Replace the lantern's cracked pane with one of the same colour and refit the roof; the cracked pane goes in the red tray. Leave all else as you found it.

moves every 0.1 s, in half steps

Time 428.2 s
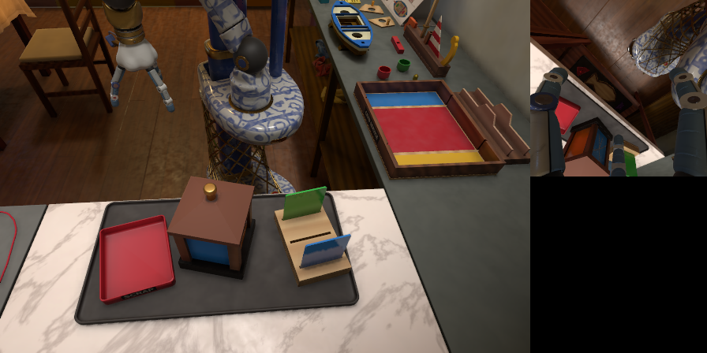C549 R428625425500600500592500539142t500418647i571541647m429541647e445564504

hold
B504497500
B513491500
B525483500
B534477500
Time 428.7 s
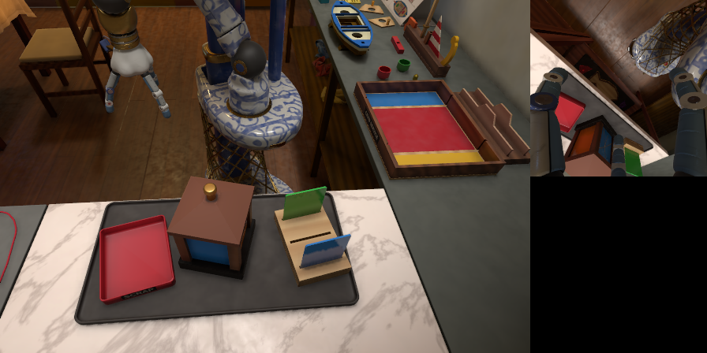C549 R427624419500600500592500539142t500418647i571541647m429541647e444564498

B537474499
B534476499
B527481500
B516488500
hold
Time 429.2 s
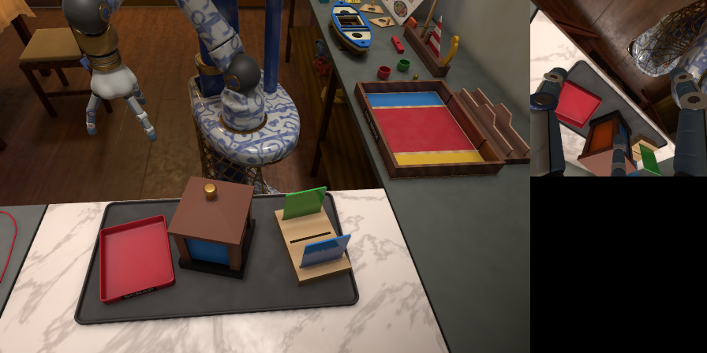C549 R423625399500600501592500539142t500418647i571541647m429541647e440564479

hold
hold
hold
hold
hold
hold
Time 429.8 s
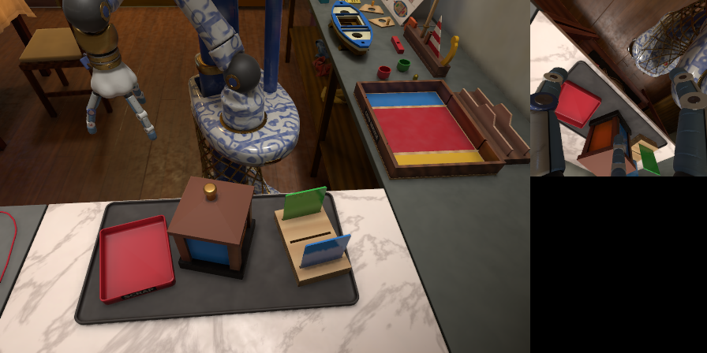C549 R423625400500600500592500539142t500418647i571541647m429541647e440564479

R507494494500508500500t500502500i498499500m502499500
R513488487500516500500t500508500i493496500m507496500
R522484479500526500500t500512500i490494500m510494500
R529482473500534500500t500511500i491495500m509495500
R532480470500538500500t500508500i491495500m509495500
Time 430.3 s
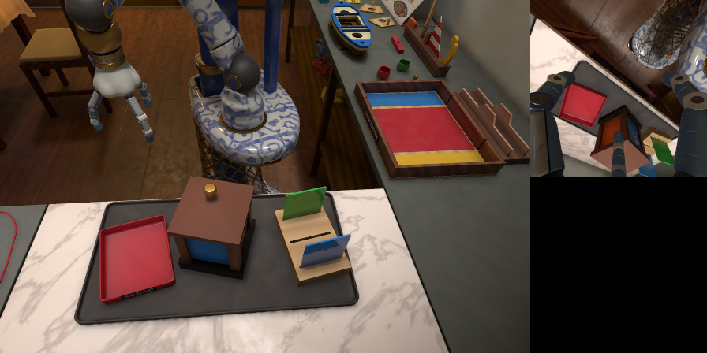C549 R427621396500600500598500521125t500429647i561535647m439535647e445560475

R532480470500538500500t500506500i491495500m509495500
R532482470500538500500t500505500i491495500m509495500
R532484470500538500500t500505500i491495500m509495500
R533484468498538500500t500507500i491495500m509495500
R533486468498538500500t500507500i491495500m509495500
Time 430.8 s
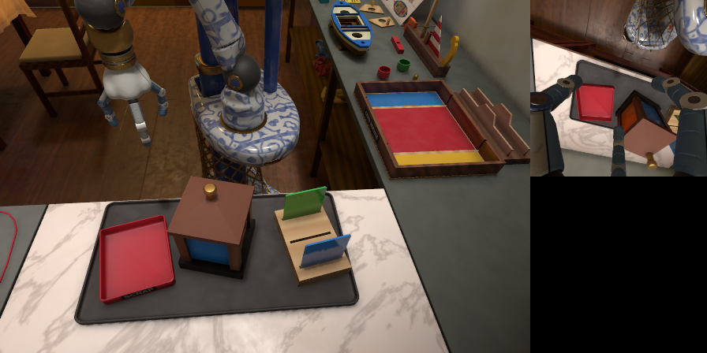C549 R436617387500600500599500485100t500438647i549528647m451528647e455555466

R532486468500536498500t500508500i490494500m510494500
R533486468500536498500t500508500i490494500m510494500
R534488469500538500500t500508500i490494500m510494500
R534488469500538500500t500508500i490494500m510494500
R533488468500536500500t500508500i489494500m511494500
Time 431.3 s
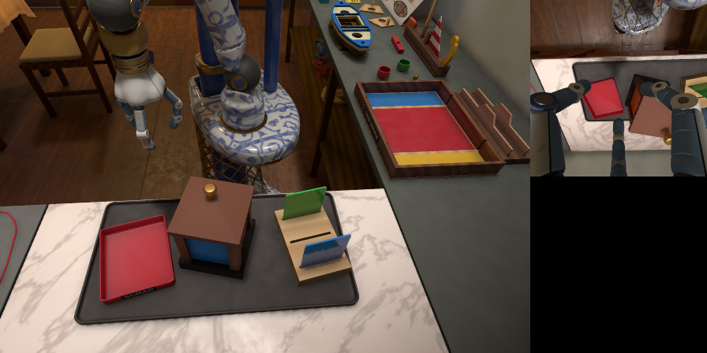C549 R445613378500600500587500451070t500451647i535520647m465520647e462552458

R533488468500538500500t500512500i489493500m511494500
R533488468498538500500t500512499i495497499m505497499
R533490468498538500500t500513499i495497499m505497499
R533490468500538498500t500513500i497498500m504498500
R533490466500538498500t500502500i495497499m505497499
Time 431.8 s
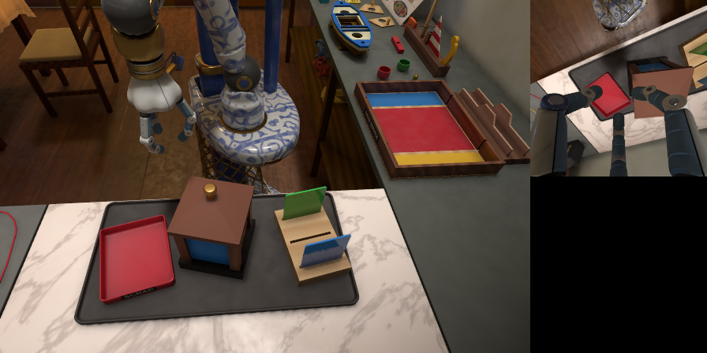C549 R454610370500600500565500424043t500468646i524514646m476514646e462553450

R533492468500538500500t500510496i483490493m517490493
R535492467500538500500t500503500i499500500m501500500
R535492467498536500500t500509498i493496497m507496497
R535494467498536500500t500497502i508505503m492505503
R533494468500538500500t500499501m494503502
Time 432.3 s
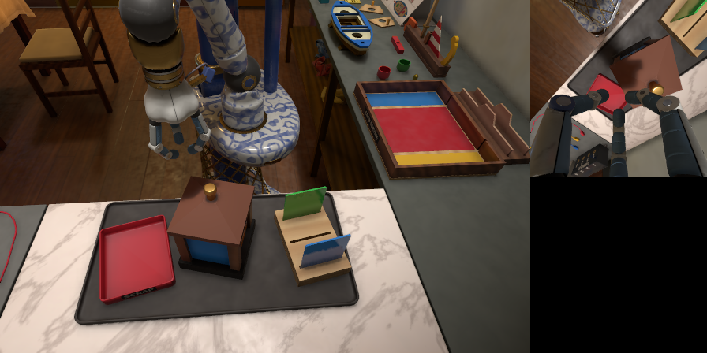C549 R464608361500600500534500406025t500476645i516509644m484510644e462555441

R533496468500538500500
R535498467500538498500
R535500467498538500500
R533504468498538500500
R534506469500536500500
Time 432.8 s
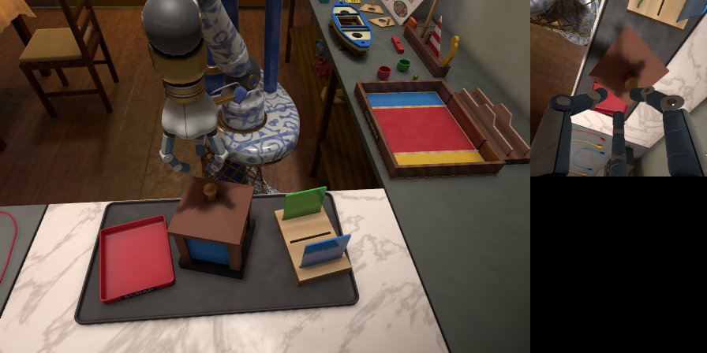C549 R473608352500600500499500400036t500474646i522513646m478513646e463559431

R527508475500530500500
R518508481498520500500e513504485
R508504492498510499500
hold
hold
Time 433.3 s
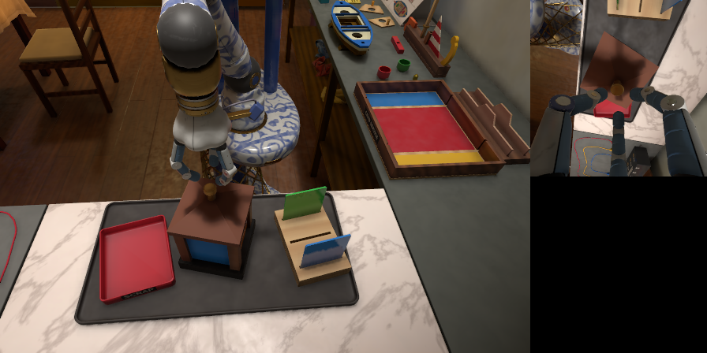C549 R478609347500600500482500402036t500474646i522513646m478513646e465560427

R500500500500500500500
hold
R498502500
R496510501
R496520501
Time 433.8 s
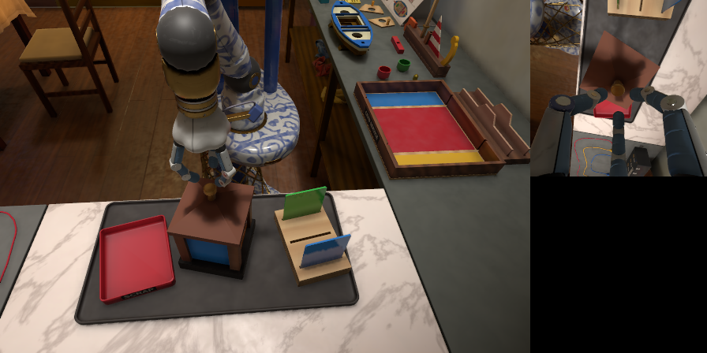C549 R477610348500600500482500402036t500474646i522513646m478513646e465560427

R494532499500502500500
R494540499
R496542501
R498540500
R500532500
